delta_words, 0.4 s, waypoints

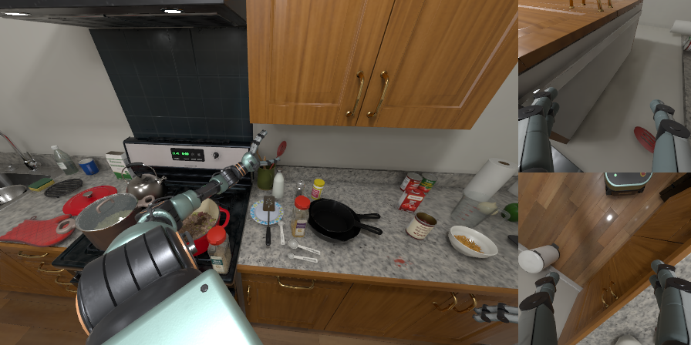R 615 561 115, 0 100 0, -64 0 77, 126, tips 0 -75 146, 12 74 147, -12 74 147. L 50 363 723, 78 -41 46, 46 89 1, 126, tips 0 75 145, 12 -74 147, -12 -74 147. Camera 1643, 0 57 82, 100 0 0

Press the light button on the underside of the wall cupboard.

R right 0 tipaway 0 L left 1 up 14 away 19 tipnear 14 ccw 2 tipright 9
